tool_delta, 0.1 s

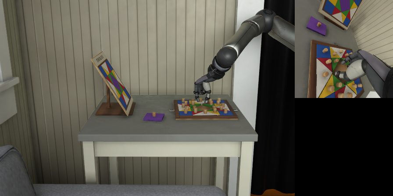R 205 347 1216, 0 100 0, -64 0 77, 15, tips 12 20 104, 12 59 105, 6 36 59, -8 34 53. Base. Camera 406, -1 27 96, 100 2 0

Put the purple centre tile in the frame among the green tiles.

R559532498500501483501t500500500i500500500m500500502r500500501
